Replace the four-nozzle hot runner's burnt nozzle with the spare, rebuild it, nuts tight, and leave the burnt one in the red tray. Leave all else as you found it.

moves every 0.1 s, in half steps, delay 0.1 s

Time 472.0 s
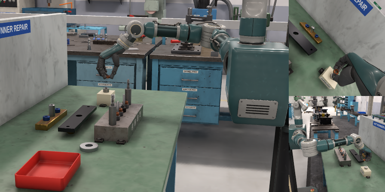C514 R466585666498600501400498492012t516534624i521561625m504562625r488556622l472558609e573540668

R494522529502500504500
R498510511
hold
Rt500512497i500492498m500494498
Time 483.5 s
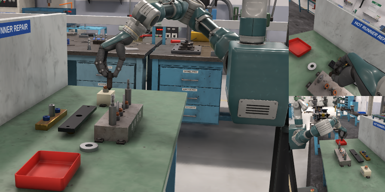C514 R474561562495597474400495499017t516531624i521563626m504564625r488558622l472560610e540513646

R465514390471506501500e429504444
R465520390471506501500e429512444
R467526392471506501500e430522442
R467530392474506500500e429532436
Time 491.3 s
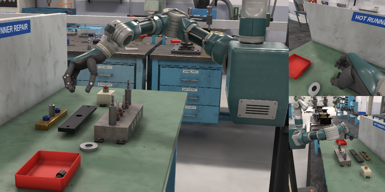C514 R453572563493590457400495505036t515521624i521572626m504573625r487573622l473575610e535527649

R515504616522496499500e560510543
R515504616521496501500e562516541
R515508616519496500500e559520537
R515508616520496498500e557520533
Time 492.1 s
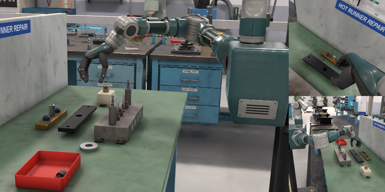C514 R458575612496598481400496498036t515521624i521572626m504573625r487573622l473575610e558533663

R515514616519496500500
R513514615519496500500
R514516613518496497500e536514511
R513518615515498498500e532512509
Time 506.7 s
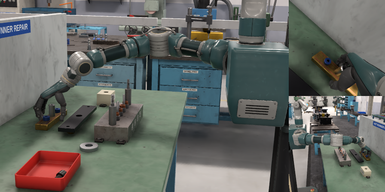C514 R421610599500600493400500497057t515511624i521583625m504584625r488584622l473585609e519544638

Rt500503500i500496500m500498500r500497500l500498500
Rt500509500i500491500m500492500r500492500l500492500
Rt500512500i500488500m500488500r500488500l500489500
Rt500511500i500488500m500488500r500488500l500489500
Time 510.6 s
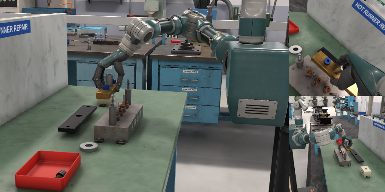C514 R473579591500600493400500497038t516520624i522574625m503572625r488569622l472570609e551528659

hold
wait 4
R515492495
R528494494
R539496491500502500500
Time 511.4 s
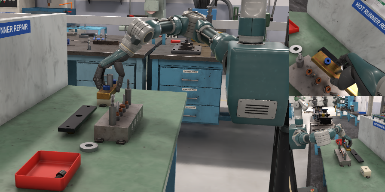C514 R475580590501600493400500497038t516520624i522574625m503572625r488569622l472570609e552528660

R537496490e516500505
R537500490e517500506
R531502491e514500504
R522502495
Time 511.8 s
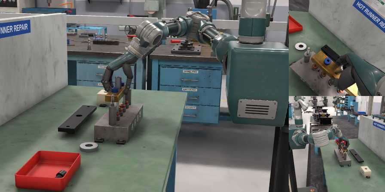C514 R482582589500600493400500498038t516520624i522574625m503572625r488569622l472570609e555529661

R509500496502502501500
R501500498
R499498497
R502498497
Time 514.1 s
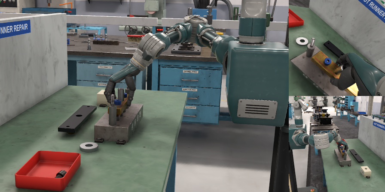C514 R483591589500600493400500499038t516520624i522574625m504572625r488569622l472570609e554533661

hold
R502500497t502526493i499485497m500493498r500497499
Rt499500500i500499500m500499500r500499500
Rt500499500i500501500m500501500r500501500l500501500
Rt500499500i500502500m500502500r500502500l500502500
Rt500499500i500502500m500502500r500503500l500503500
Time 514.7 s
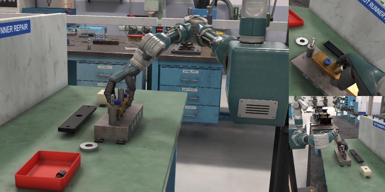C514 R483591589499600493400499499042t515517625i522576625m504573625r488570622l472570609e554533661

Rt500499500i500502500m500503500r500503500l500504500
Rt500492499i500508500m500508500r500509500l500510500
Rt500489500i500513500m500513500r500514500l500516500
Rt500491500i500509500m500509500
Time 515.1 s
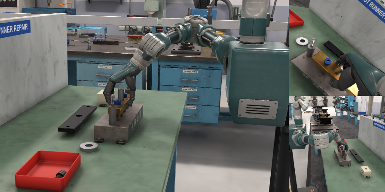C514 R483591589500600493400500499058t515511624i522585626m504582625r488580622l472583610e554533661

Rt500496500i500503500
Ri499498500
hold
Ri500498500
Rt500501500i500499500
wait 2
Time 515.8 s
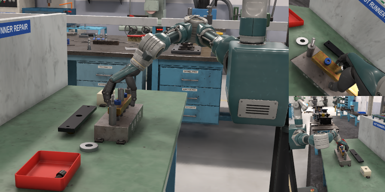C514 R483591589500600493400500499064t515507624i521586626m504586625r487586622l472589609e554533661

R501486498
R501470498
R501454498e512480500
R499446497t500497500i500502500m500503500r500503500l500502499e511474497
R490432501500498500500t500495500i500505500m500505500r500506500l500504498
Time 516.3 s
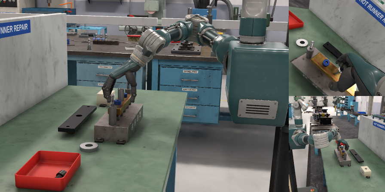C514 R483585589500600493400500499064t515507624i521586626m504587625r487587622l472589609e555529661

R475422503r500505500
R448434507
R423460510498498499500
R403500515e453496477
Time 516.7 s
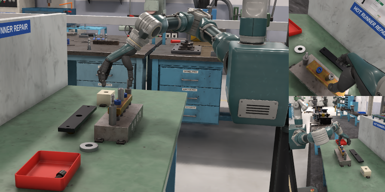C514 R476572590500600493400500498073t515503624i521591626m503591625r487592622l473589609e552525658

R397530518499498502500e448508477
R402556516e446520478
R412572516499498502500e446534480
R429586512499498502500e454534483
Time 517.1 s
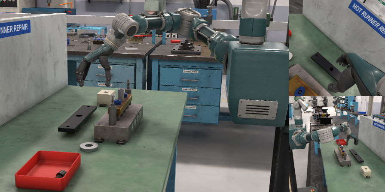C514 R456578593501600492400501496073t515503624i521591626m503591625r487592622l473589609e541528653

R448590507
R472574504
R488554500
R498528499
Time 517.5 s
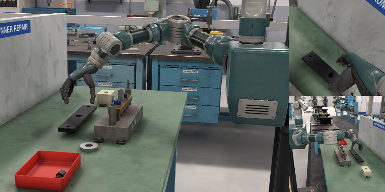C514 R446594595501600491400501495073t515503624i521591626m503591625r487592622l473589609e535534651

hold
hold
hold
hold
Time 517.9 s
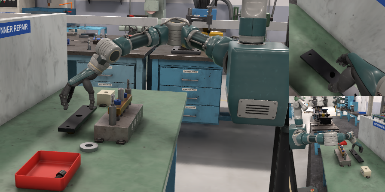C514 R446597595500600491400500496073t515503624i521591626m503591625r487592622l473589609e535535651

R501520498
R501542498t500502500i500498500m501498500r500498500l499502499
R503556499t500506500m501499500
R503548499t500501500m500498500
R504530498m500499500
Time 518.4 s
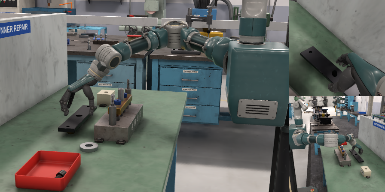C514 R446605595501600491400500496069t515506624i521590626m504590625r487590622l473588610e534539651

hold
hold
Rt500504500i500498500m500497500r500498500l499500500
Rt500509500i500492500m500492500r500492500l500495500
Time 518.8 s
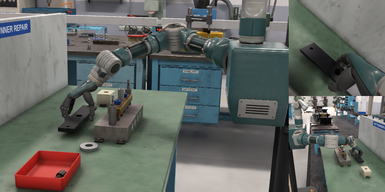C514 R446608595500600491400500496070t515504624i521589626m504589625r487590622l473588610e534540651

Rt500513500i500489500m500488500r500488500l500492499
Rt500512500i500489500m500488500r500488500
Rt500499500i500501500m500488500r500488500l499497498
Rt500509499i500496499m500499499r500498500
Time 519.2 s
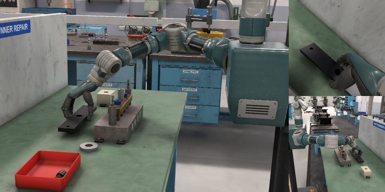C514 R446607595500600491400500496053t515512625i521582626m504579626r488577622l473578609e534540651

Rt502530494i500486498m500495498
Rt504548485i499477496m500491497r500503500
Rt504550482i499474495m500488497r500496499
Rt504550481i499471494m500484496r501492498l500499500
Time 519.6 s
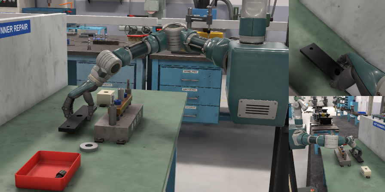C514 R446607595500600491400500496050t516515624i521582625m504579625r487577622l472578609e534540652

Ri500470493l500497500
Rt504549480
Rr500493499
hold
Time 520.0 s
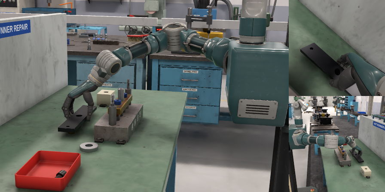C514 R446607595500600491400500496050t516516624i521582625m503579625r487576622l472575609e534540651

R501496498
R501492498
R501488498
R501482498e501488498
R502468497
R505446496
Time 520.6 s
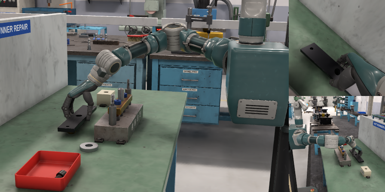C514 R446607596501600492400501496050t516516624i521582625m503579626r487576622l472575609e534538651

R514418492
R529388492
R548380488500502500500e536456513
R565384487e544456516
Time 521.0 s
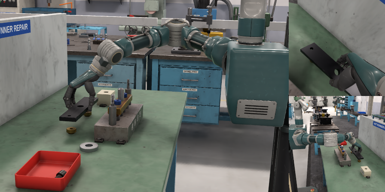C514 R449592595501600491400500496050t516516625i521582625m503579626r487576622l472575609e539532654

R576404484500502500500e546464517
R575418486e546474517
R568434486500502500500e541480514
R560448488e533488511
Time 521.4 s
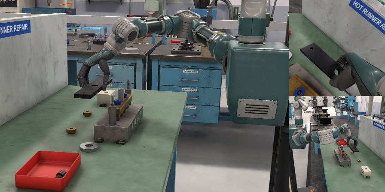C514 R464576592500600491400500497050t516515625i521582625m503579626r487576622l472575609e548526657

R550460489e527492510
R536472492e520490506
R523482493
hold
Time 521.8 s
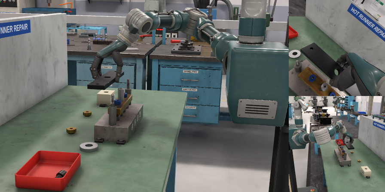C514 R473571591500600491400500498050t516515625i521582625m503579626r487576622l472575609e553525659

R504488498
hold
hold
hold
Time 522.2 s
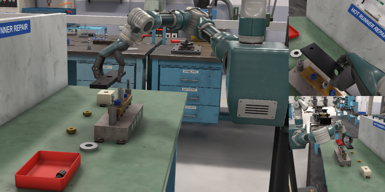C514 R473570591500600491400500498050t516516625i521582625m503579626r487576622l472575609e553525659

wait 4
R515492495
R529494492
R539496491
R539496491
R537500490
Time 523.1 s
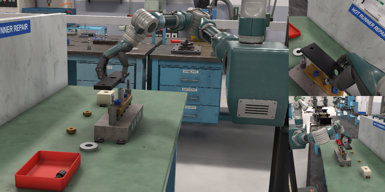C514 R478571590500600491400500498050t516516625i521582625m503579626r487576622l472575609e556526660

R533502492
R522500495
R509500496
R502498497
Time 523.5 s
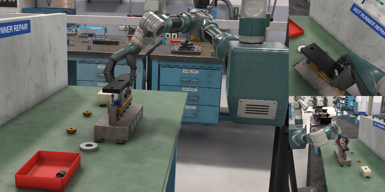C514 R484574589500600491400500498050t516515625i521582625m503579626r487576622l472575609e558527661

R502500497503498499500
R502498497
R503498499
hold
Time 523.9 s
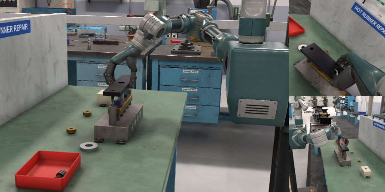C514 R483575589500600492400500497050t516516625i521582625m503579626r487576622l472575609e557528661

hold
hold
R502500497
R502508497
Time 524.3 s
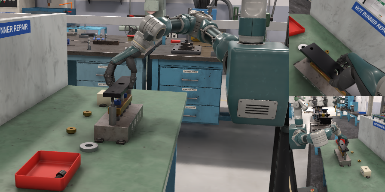C514 R483576589500600492400500497050t516516625i521582625m503579626r487576622l472575609e557528661

R502508497
hold
hold
hold
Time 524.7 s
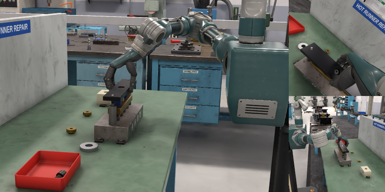C514 R484579589501600492400500497050t516516625i521582625m503579626r487576622l472575609e557529662

R504498498e503498499
R503506499e503504502
R503506499e503504502
R503498499500500500500e503504502
Re505502503
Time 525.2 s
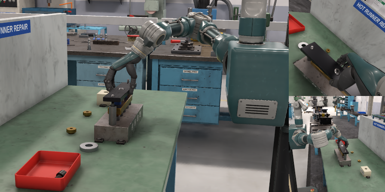C514 R484581589501600492400500497050t517516625i521582625m503579626r487576622l472575609e557530662

hold
hold
R502494497504500500500
R502500497506500502500
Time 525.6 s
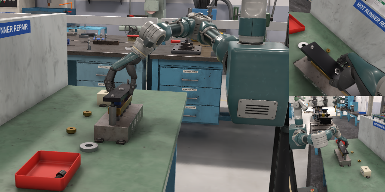C514 R484581589500600491400500497050t517516625i521582625m503579626r487576622l472575609e557530662

R502504497507500500500
R502502497
R502496497504500500500
R502492497
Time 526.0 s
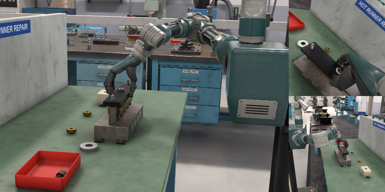C514 R483584589500600495400500497050t516515625i521582625m503579626r487576622l472575609e555530661

hold
hold
R502500497t501527494i500485498m501492498r500496499
Rt500499500i500499500m500499500r500499500
Ri500501500m500501500r500501500l500501500
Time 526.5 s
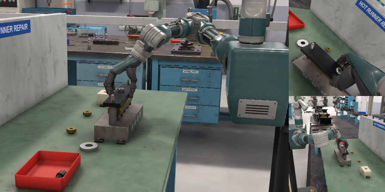C514 R483584589499600496400499497051t516515625i521582625m504579626r487576622l472575609e555530661

Rt500499500i500501500m500502500r500502500l500502500
Rt500499500i500502500m500502500r500503500l500503500
Ri500503500m500503500r500503500l500504500
Rt500492499i500509500m500507500r500508500l500510500
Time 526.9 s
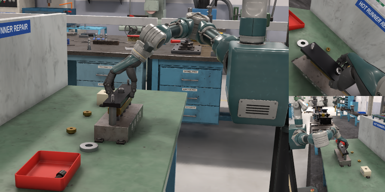C514 R484584589500600496400500497057t516512625i521585625m503582626r487579622l472579609e555530661

Rt499488499i500513500m500512499r500512500l500514499
Rr501512500l500512498
Rt499495500i500504500m501505500
Ri500498500m501500500
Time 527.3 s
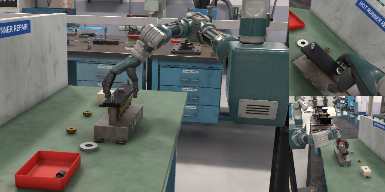C514 R484584589500600496400500497080t515501624i521598625m504593625r488592622l472594608e555530661

Rt500501500i500496500
Ri500496500m500499500
Ri500497500
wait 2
R501470498e510482499
R500442496t500504501i500498500m500497500r500498500l501497501
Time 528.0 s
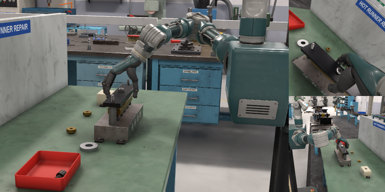C514 R484584589500600496400500497076t515502624i521592625m504592625r488593622l472594608e555529661

R494432480t500506501m500499500r500496500
R487446461500502500500t500516500i500493500m500497499l500498501
R473462434501504498500t499500500i501500500m500499500
R464474411501508498500t500509499i500494500m500495500
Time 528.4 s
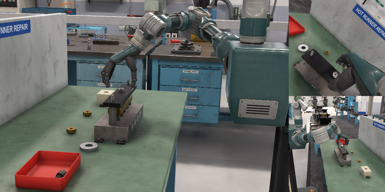C514 R482572584500600496400500498061t515512625i521587626m504590625r488590622l473590609e549521656

R460488394503508499500t500493500i500501500m500499501e407450418
R461500393502510501500e410456410
R462512396502510501500m500501500e415468406
R462526398502512501500e418484406
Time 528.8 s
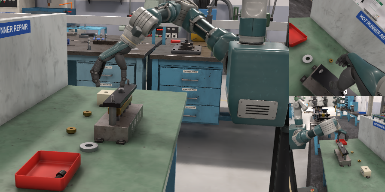C514 R474570564500600497400501504066t515507625i521588626m504588626r488589622l472591609e531512638

R462540403503510499500e421498403
R466552408503510499500e428510405
R470564417502510501500e435522412
R475578430502510501500e442534419
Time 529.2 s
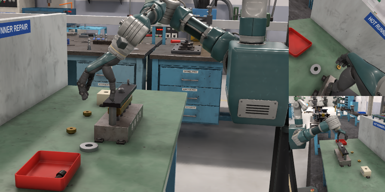C514 R466579545501600499401501511068t515505625i521588626m504588625r488589622l472591609e516513618

R483586449502508501500e452542437
R489586465502506501500e463544453
R495570482499504502500e475538472
R499550490499502502500
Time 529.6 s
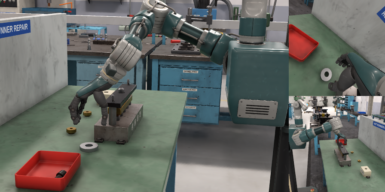C514 R462596536501600500401501517068t515505625i521588626m504588625r488589622l472591609e508521608

R502524497
R501510498
hold
hold
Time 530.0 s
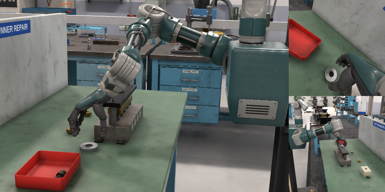C514 R462601535500600499401500517068t515505625i521588626m504588625r488589622l472591609e507523607

hold
hold
R503518499
R503538499t500502500i500498500m500498500r500498500l500498500
R503552499t500506500i500497500
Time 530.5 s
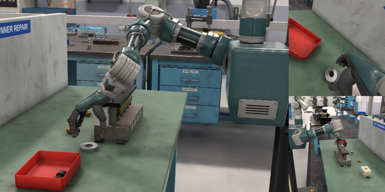C514 R462604535500600499401500517067t515506625i521588626m504588625r488589622l472590609e506525607

R501546498t500501500i500499500l500499500
R502530497t500507500i500496500m500497500
R502512497t500498500i500500499m499500500
Ri500501500m500501500
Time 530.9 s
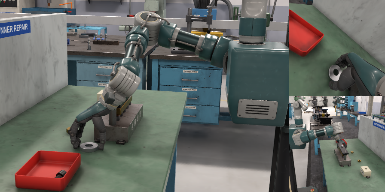C514 R462610535499600499401500517059t515511625i521584625m504586625r488587622l472589609e505529606

Rt500501500i500498500m500497500r500498500l500496500
Rt500509499i500491500m500491500r500492500l500491500
Rt500510500i500488500m500488501r500488500l500488500
Rt500500499i500499500m500500501r500493500l500496500
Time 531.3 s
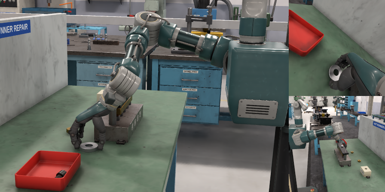C514 R462610535499600499401499517050t515514624i521579625m504579625r488580622l472579609e505529606

Rt500509499i500496500m500501500l500499500
Rt501521497i500491499m500499499l500501500
Rt502527495i499486498m500495499
Rt502523495i499485498m500493499
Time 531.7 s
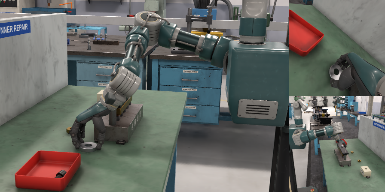C514 R462610535499600499401499517046t515519624i521579625m504580625r488577622l472579609e505529606

Rt502526494i499480497m501488498r500495500l500496500
hold
hold
Rt502527493
R504496498e502492497
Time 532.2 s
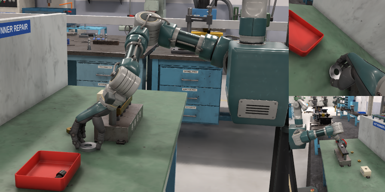C514 R462610535499600499401499517045t515518624i521579626m504579625r488573622l472575609e505529606

R504486498
R503460499
R503426502
R506402509e525446520
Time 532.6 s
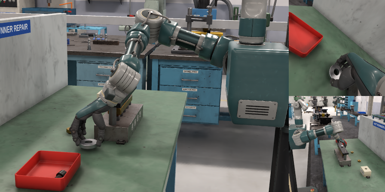C514 R462603535500600499401500517045t515518624i521578626m504579625r488573622l472575609e507525607

R510388518e534438529
R514386530e541442540
R519390545e547450553
R525404561e553460566
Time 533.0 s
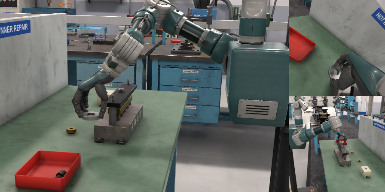C514 R465582542500600499401500517045t515518624i521578626m504579625r488573622l472575609e515513615

R533418575e561470579
R541438589e568484588
R542456598e573496594
R544474603e578510594
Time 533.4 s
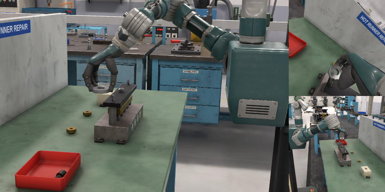C514 R472568559500600499401500517045t515518624i521578626m504579625r488573622l472575609e528509632

R547490605e582524594
R546504603e583536590
R544514596e582542580
R535520579e569542563
